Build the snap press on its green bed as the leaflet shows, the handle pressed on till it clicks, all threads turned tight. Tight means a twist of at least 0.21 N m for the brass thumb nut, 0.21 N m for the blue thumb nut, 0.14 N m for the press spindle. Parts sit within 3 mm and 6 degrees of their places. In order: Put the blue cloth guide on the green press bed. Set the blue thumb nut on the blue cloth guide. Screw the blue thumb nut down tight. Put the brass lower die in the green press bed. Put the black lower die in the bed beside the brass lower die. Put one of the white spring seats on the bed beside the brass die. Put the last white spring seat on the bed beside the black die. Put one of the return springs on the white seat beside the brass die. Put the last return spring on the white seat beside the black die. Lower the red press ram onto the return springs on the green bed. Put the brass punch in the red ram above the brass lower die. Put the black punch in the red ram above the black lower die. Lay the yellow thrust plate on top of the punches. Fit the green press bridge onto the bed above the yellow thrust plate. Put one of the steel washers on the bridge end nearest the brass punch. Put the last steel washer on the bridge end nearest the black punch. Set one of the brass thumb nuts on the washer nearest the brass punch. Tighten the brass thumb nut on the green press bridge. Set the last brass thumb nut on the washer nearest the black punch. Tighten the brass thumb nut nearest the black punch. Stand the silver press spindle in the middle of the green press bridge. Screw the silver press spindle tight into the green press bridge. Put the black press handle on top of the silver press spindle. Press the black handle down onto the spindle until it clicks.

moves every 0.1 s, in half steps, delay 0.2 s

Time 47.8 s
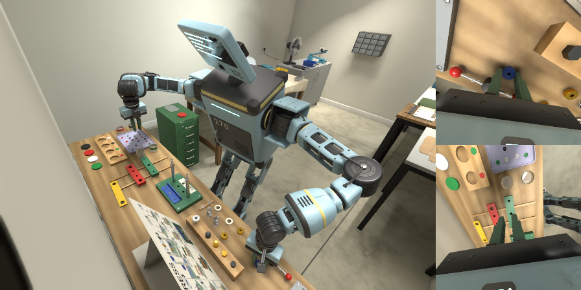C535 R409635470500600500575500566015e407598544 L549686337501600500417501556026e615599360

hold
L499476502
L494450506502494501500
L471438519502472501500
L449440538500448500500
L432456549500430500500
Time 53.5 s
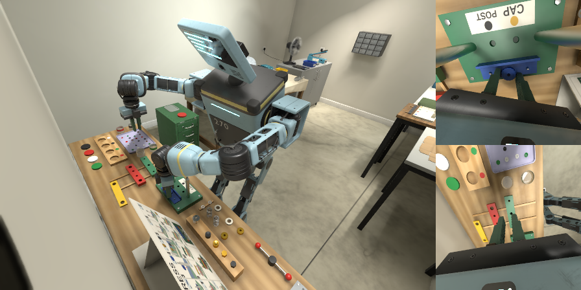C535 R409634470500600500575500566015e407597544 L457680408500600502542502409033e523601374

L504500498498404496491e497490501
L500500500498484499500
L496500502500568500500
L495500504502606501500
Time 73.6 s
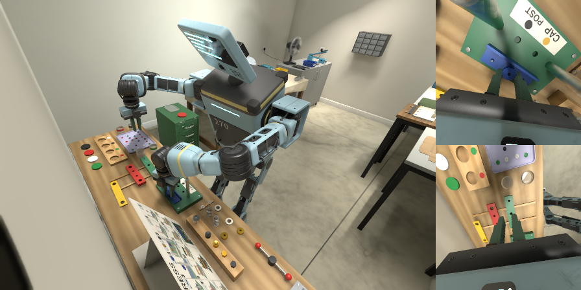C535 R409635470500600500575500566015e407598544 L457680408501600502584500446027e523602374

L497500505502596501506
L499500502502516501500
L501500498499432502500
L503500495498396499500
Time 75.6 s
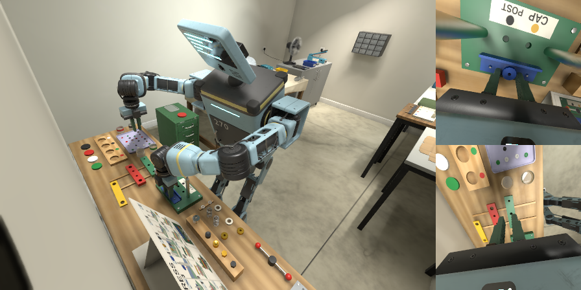C535 R409635470500600500575500566015e407598544 L457680408502600502575500433033e522601374

L496500502502568501500
L495500504502606501500e497498505
L495500504502612501500
L497500505503614502500
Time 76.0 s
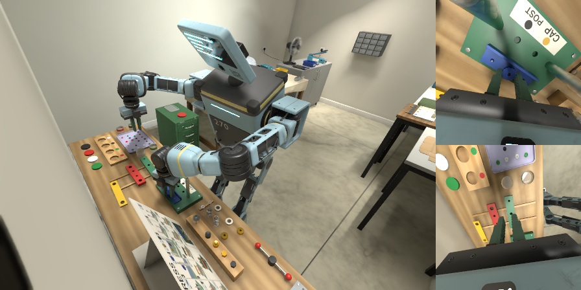C535 R409635470500600500575500566015e407598544 L457680408502600502584500446027e523602374

L497500505503598502506
L499500502502518501500
L499500497500432500500
L503500495498394499500
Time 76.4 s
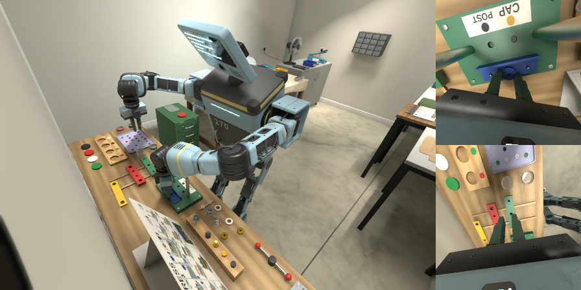C535 R409635470500600500575500566015e407598544 L456680408502600502518502402028e522602375

L505500496498388499500e502492497
L505500496498388499500
L505500496498402499492
L501500498498482499500
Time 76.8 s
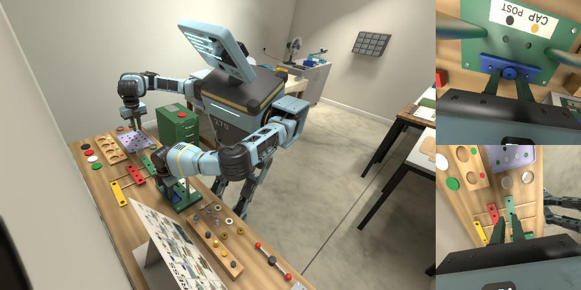C535 R409635470500600500575500566015e407598544 L457680408502600502575500433033e522602374

L496500502500568500500
L495500504502606501497
L497500505503612502500
L497500505503614502500
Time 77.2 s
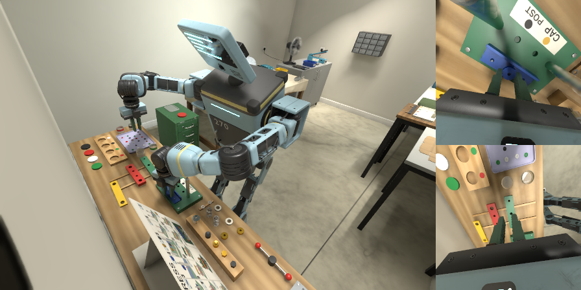C535 R409635470500600500575500566015e407598544 L457680407502600502584500446026e522601374

L498500506502598501507e495498504
L499500502500518500500
L502500497500432500500
L503500495500394500500
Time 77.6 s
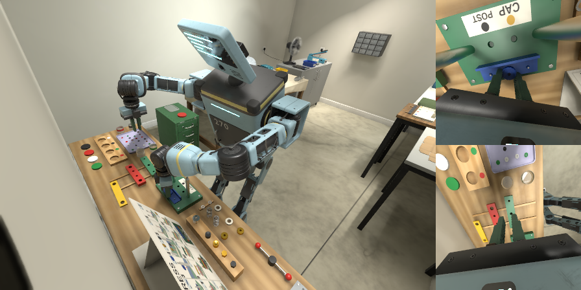C535 R409635470500600500575500566015e407598544 L456680408502600502518501402032e522602375

L503500495498388499500
L503500495498386499500
L504500498498394499500e501492498
L503500499498436499500
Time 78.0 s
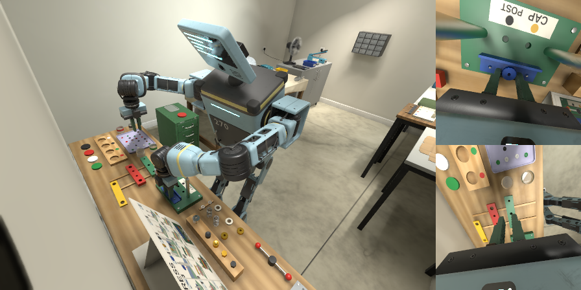C535 R409635470500600500575500566015e407598544 L457680408502600502575500433033e522602374

L502500501500478500500
hold
hold
L497500501500548500492
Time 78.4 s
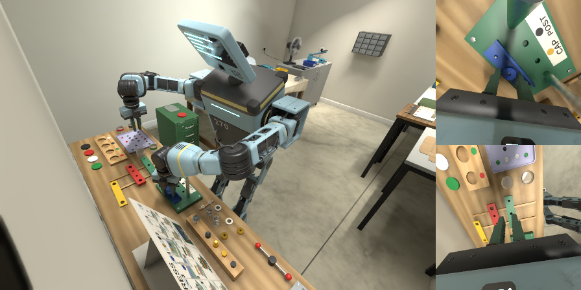C535 R409635470500600500575500566015e407598544 L457680407501600502598499478033e523601374

L494500501500596500500
L495500504502612501500
L495500504503612502500
L497500505503614502500
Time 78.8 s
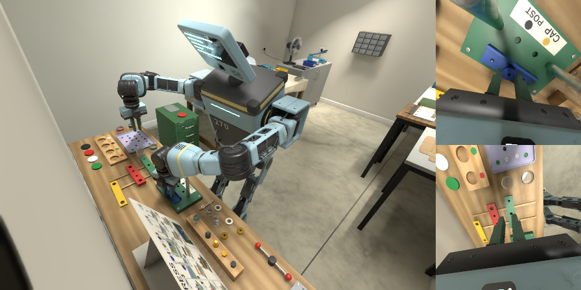C535 R409635470500600500575500566015e407598544 L457680408502600502584500446026e522601374

L497500505502598501507
L499500502500518500500e499494502
L501500496500432500500
L503500495498394499500
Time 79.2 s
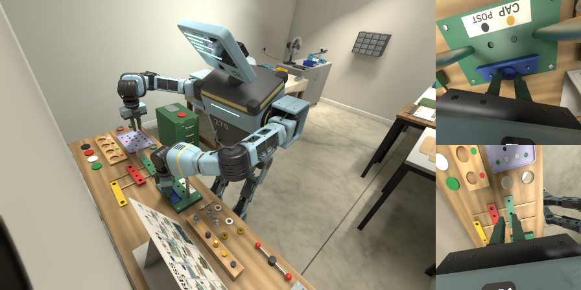C535 R409635470500600500575500566015e407598544 L456680409502600502518502402030e522603375

L503500495498388499500
L505500496498388499500
L504500498498402499492
L500500500498482499500
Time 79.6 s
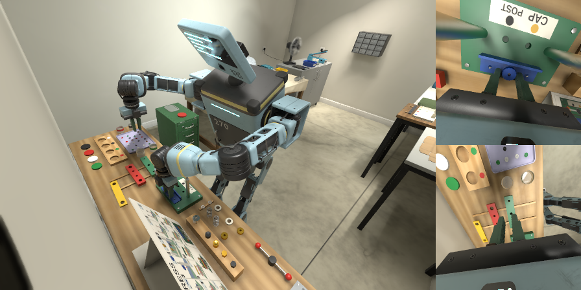C535 R409635470500600500575500566015e407598544 L457680408502600502575500433033e522602374

L496500502500568500500
L495500504502606501500e495498504
L497500505503612502500
L497500505503612502497
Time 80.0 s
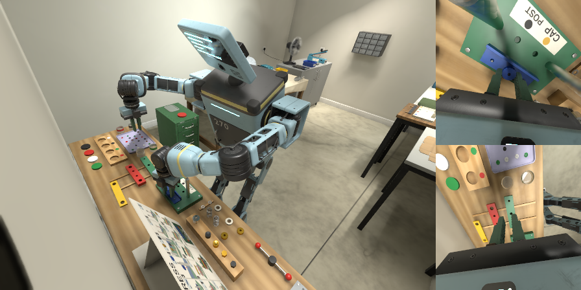C535 R409635470500600500575500566015e407598544 L457680408502600502584500446027e523602374

L497500505502598501510
L499500502500518500506
L502500497500432500500
L503500495500394500500e505494496
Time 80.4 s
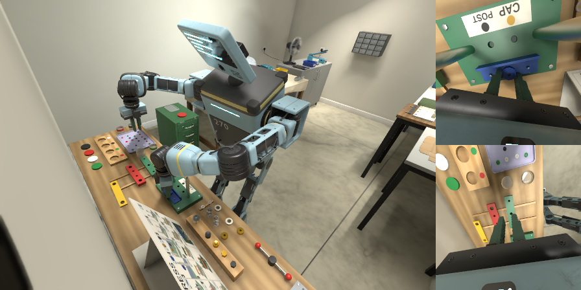C535 R409635470500600500575500566015e407598544 L456680409502600502518501402035e522602375

L503500495498388499500
L505500496498388499500
L505502496498402499492
L501500498498482499500
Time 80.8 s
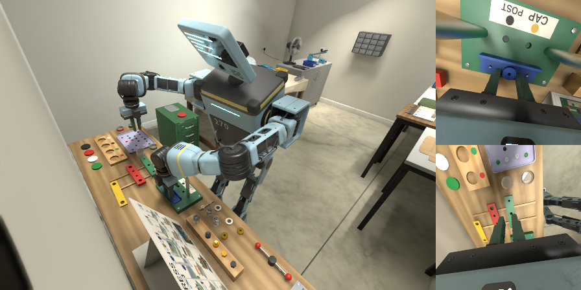C535 R409634470500600500575500566015e407597544 L457680408501600502575501433033e522601375

L497500501500568500500
L495500504502606501500
L495500504502612501497
L497500505502612501497e495498504
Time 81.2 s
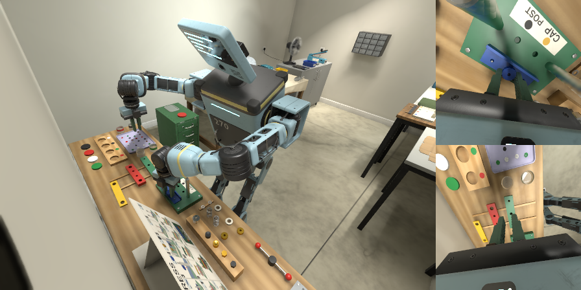C535 R409635470500600500575500566015e407597544 L457681408502600502584500446027e523602374

L497500505503598502506
L499500502502518501500
L499500497500432500500
L503500495498394499500
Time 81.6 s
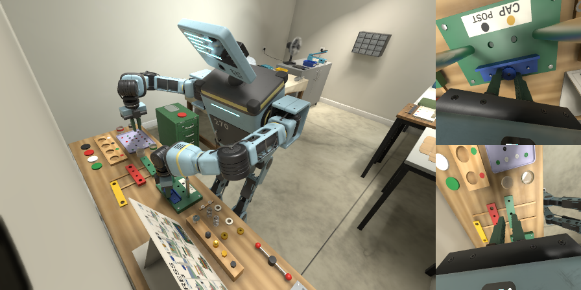C535 R409635470500600500575500566015e407598544 L457681408502600502518501402027e522602375

L503500495498388499500
L505500496498388499500e502492497
L504500498498402499490
L501500498500482500500
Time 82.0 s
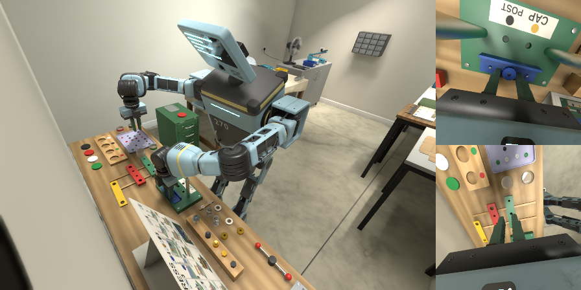C535 R409635470500600500575500566015e407598544 L457681408502600502575500434033e522602374

L497500501500568500500
L495500504502606501500
L497500505502612501500
L497500505502614501495
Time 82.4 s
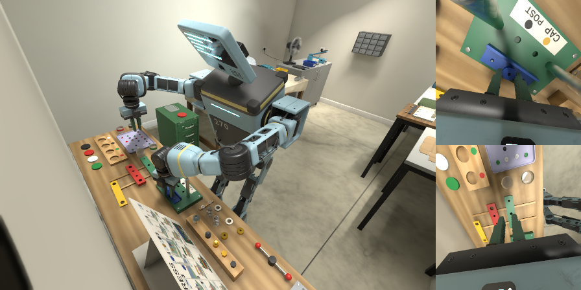C535 R409635470500600500575500566015e407598544 L457680407502600502584500446027e522601374

L498500506503598502510
L499500502502520501507
L502500497500438500500e501492498
L503502495498402499500
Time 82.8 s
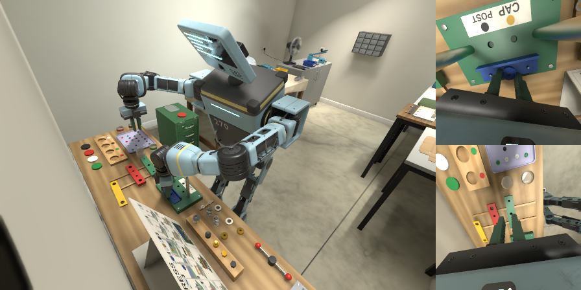C535 R409635470500600500575500566015e407598544 L456680409502600502518502402032e522603375

L504500498498396499500
L506500499498396499500
L504500498498408499490
L500500500500480500500
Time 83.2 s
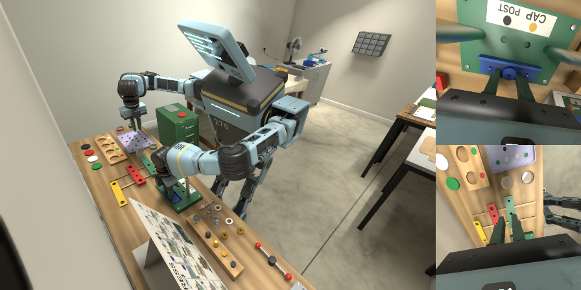C535 R409635470500600500575500566015e407598544 L457681408502600502571500430033e522602375

L499500502502558501500
L498500503502592501500
L498500503502596501496
L498500503502596501500
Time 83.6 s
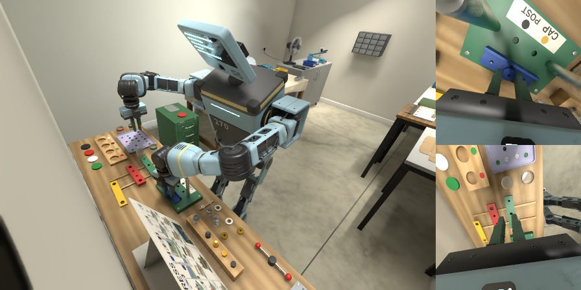C535 R409635470500600500575500566015e407598544 L457681408501600502582500442026e523602374

L498500503502584501510e498496503
L499500502502516501507
L501500498500442500500
L502502497500408500500
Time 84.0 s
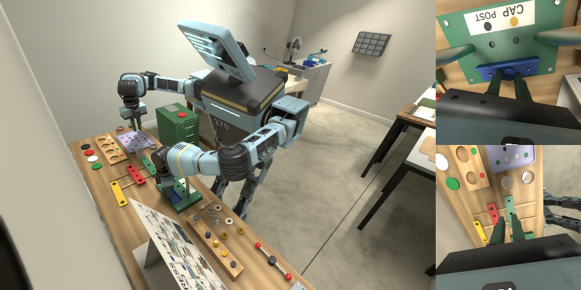C535 R409635470500600500575500566015e407597544 L457681409502600501525501403033e522602375

L502500497498402499500
L504500498499402497500
L503500499498410499500
L501500498500444500500
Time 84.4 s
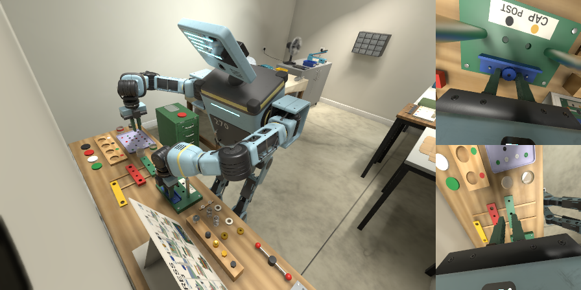C535 R409635470500600500575500566015e407597544 L457681408501600502574500432033e523602374

L501500498500480500500
L500500500
hold
L500500500500508500490
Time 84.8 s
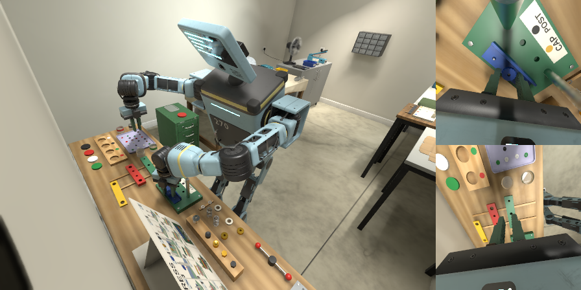C535 R409635470500600500575500566015e407597544 L458681408501600502595499470033e523602374

L498500499500542500500e497494501
L497500501502578501500
L496500502502594501500
L498500503502598501497
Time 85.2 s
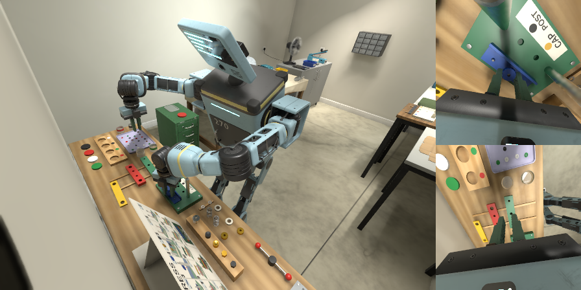C535 R409635470500600500575500566015e407598544 L457681408502600502590499457026e523601374

L498500503502598501500
L498500503502584501507
L499500502502516501500
L501500498500442500500
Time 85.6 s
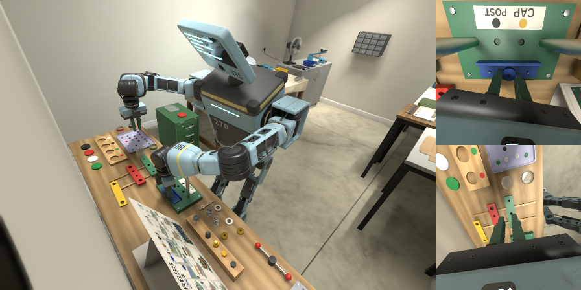C535 R409635470500600500575500566015e407598544 L457681408502600502539501408025e522602375

L502500497500408500500e501492498
L502500497498402499500
L502500497498402499500
L504502498498416499490
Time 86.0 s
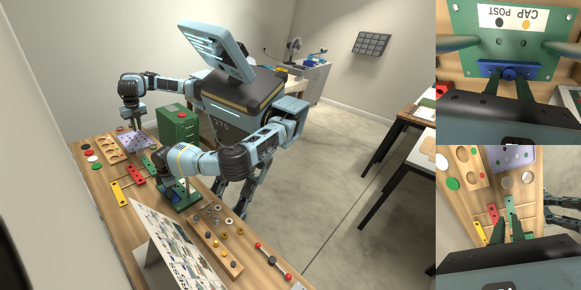C535 R409635470500600500575500566015e407598544 L457681408502600502560501420033e522602374

L501500498500486500500
L499500502502558501500
L498500503502592501500
L498500503502598501500
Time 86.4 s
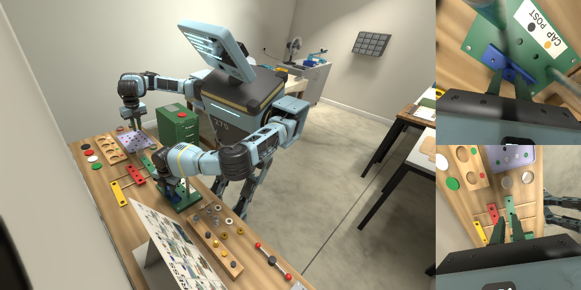C535 R409635470500600500575500566015e407598544 L457681408501600502590500456026e523601374

L498500503502598501500
L499498504502584501508
L499498502502514501500
L500500500500486500500
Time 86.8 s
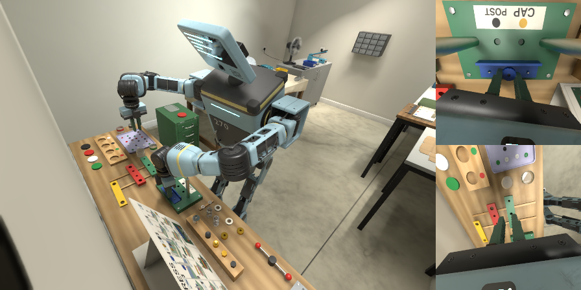C535 R409635470500600500575500566015e407598544 L457681408502600502539501408026e522602375

L501502498
hold
hold
hold
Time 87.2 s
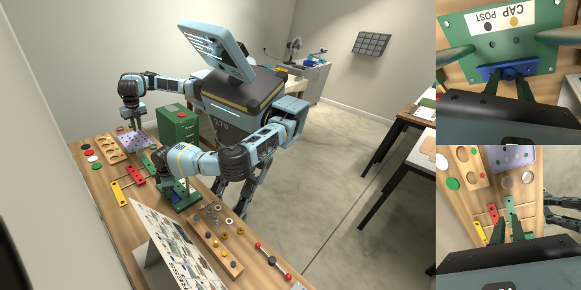C535 R409635470500600500575500566015e407598544 L457681408502600502531501405033e522603375

L500500500500496500500
L498500499500488500500
L499500497500468500500
L502500497500450500500
L502500497498440499500
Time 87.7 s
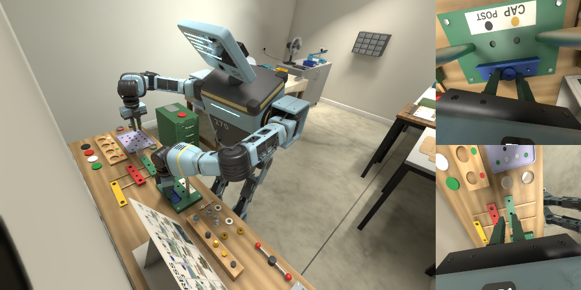C535 R409635470500600500575500566015e407598544 L457681408502600502535501406033e522603375

L502500497498434499500
L503500499499434502500
L503500499499440502486
L503500499500466500500
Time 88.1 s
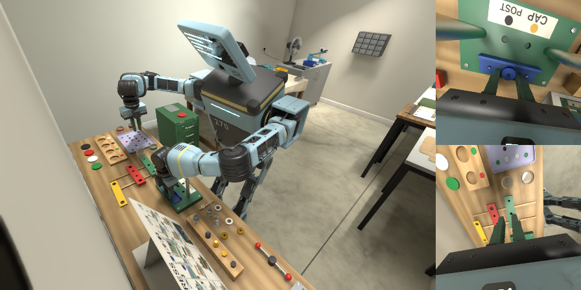C535 R409635470500600500575500566015e407598544 L457681408502600502572500430033e523603374

L501500498499494497500
L501500498500512500500
L501500498500522500492
L501500498500530500500
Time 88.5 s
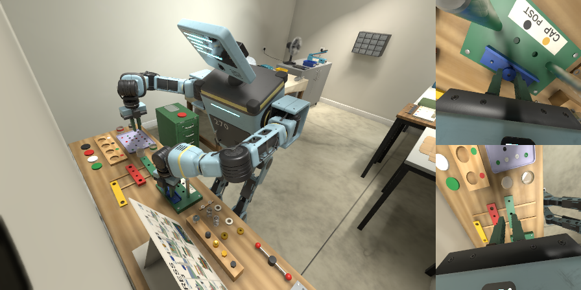C535 R409635470500600500575500566015e407598544 L457681408501600502588500452025e523603374

L501500498500532500500
L501500498500522500500
hold
hold
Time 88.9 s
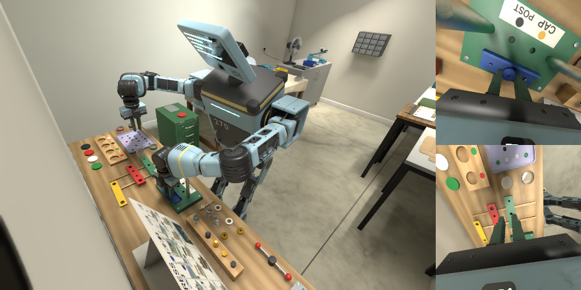C535 R409635470500600500575500566015e407598544 L457681408501600502578501438025e523603374

L500500500500500500500
hold
hold
hold
L500500500500500500510
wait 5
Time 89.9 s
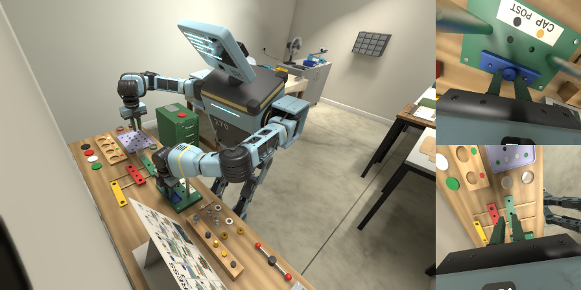C535 R409635470500600500575500566015e407598544 L457681408501600502577501436025e523603374

L500498500
L501478498500506500500
L503454495501508498500
L520440477504518493497
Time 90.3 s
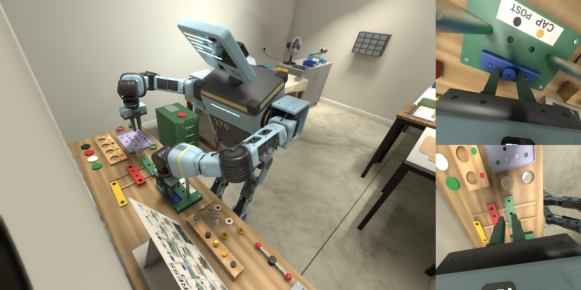C535 R409635470500600500575500566015e407598544 L457680408501600502577501436035e523603374

L542436458509534489500
L559456438514548483500
L570480426514558478500
L576494420514562475500
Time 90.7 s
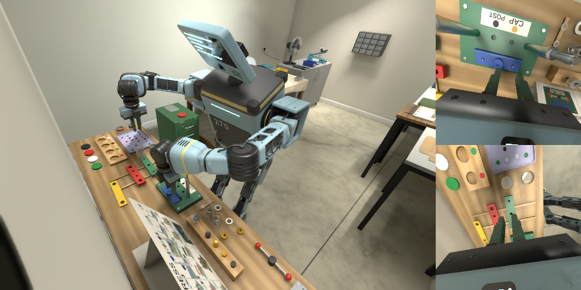C535 R409635470500600500575500566015e407598544 L463667401507600506562500422032e528597369

L577496419510562473500
L577496419506562473500
L576494416503562473500
L576492413500562471500
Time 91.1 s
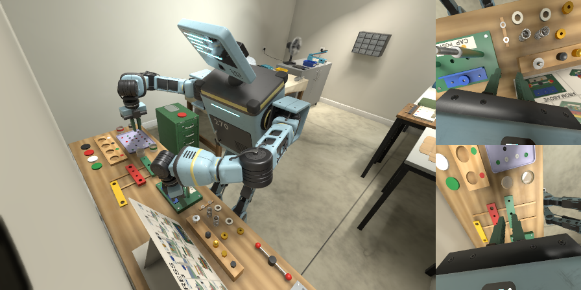C535 R409635470500600500575500566015e407598544 L480666383529596506520500402032e537597363

L572492411497562472500e524478489
L572494411494562472500
L571492410489562474500
L566496414486558477500
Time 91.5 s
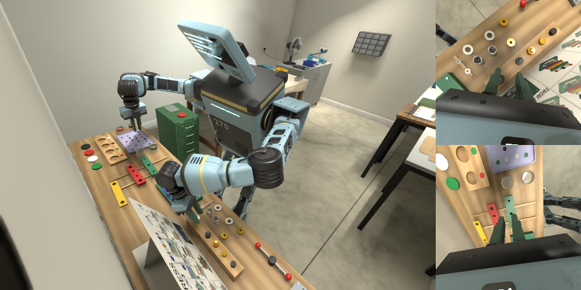C535 R409635470500600500575500566015e407598544 L496664364547588487473500404032e543594360

L556500424489552481500
L536514452492534487500
L513522480
L501520498498502499500
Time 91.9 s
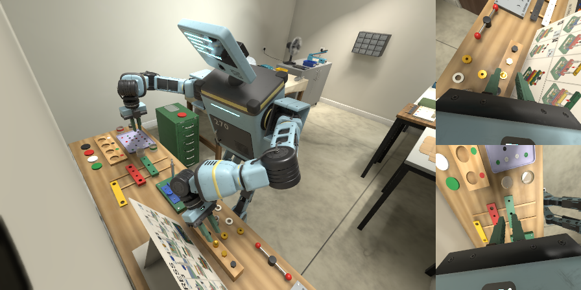C535 R409635470500600500575500566015e407598544 L510664346549577460436500423032e552590357

L499512502
hold
hold
hold
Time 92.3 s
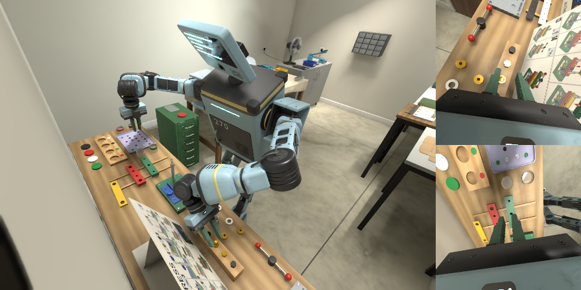C535 R409635470500600500575500566015e407598544 L511668345549576457434500425032e553592356

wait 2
L503512507501498498500
L507526512
L507534512500498500500
L505532508500498500500
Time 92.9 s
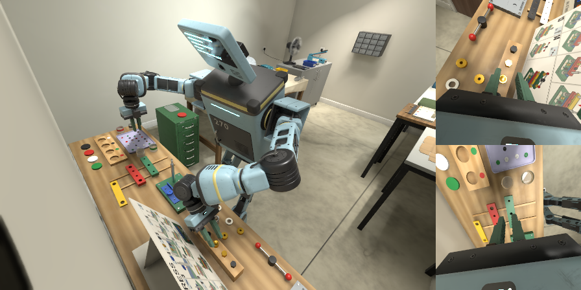C535 R409635470500600500575500566015e407598544 L511670346549576458435500424032e552592356

L502526504
L500520500
hold
hold
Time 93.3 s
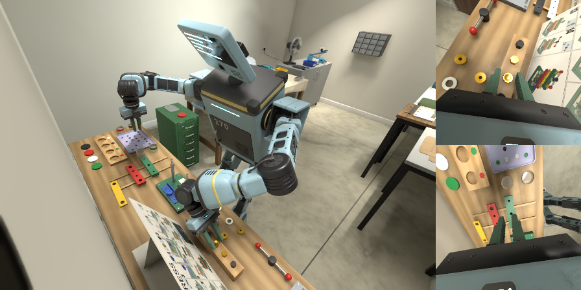C535 R409635470500600500575500566015e407598544 L512676348550576459436500423032e551596357

L500500500500500500481
hold
hold
hold
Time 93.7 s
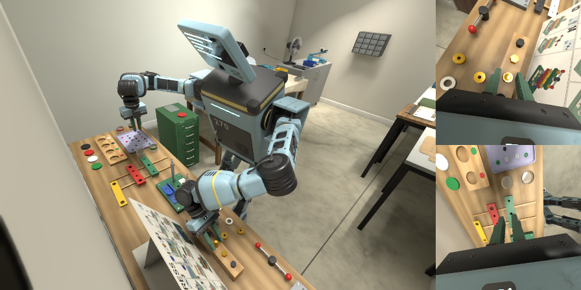C535 R409635470500600500575500566015e407598544 L512677347550576459436500423025e551597357

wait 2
L500490500500500500490
L500480500
L500480500
L499482502
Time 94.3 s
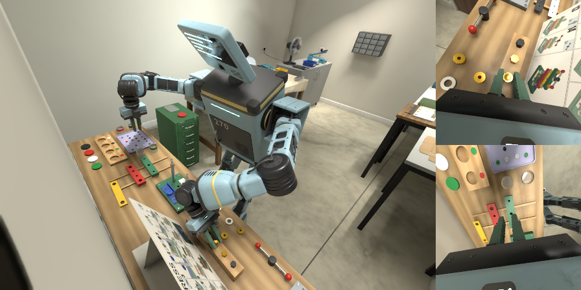C535 R409635470500600500575500566015e407598544 L512676347550576459436500423020e551597357

L495468508500504500500
L488454518500512500500e501462503
L473448542500528500500
L457446565500542500500
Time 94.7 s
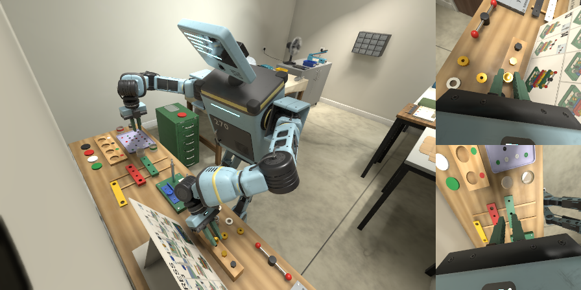C535 R409635470500600500575500566015e407598544 L512671348549576458435500424020e552594356

L451448575500548500500
L448448576500548500500e462450525
L450450577500548500500e455436535
L450450577500550500500
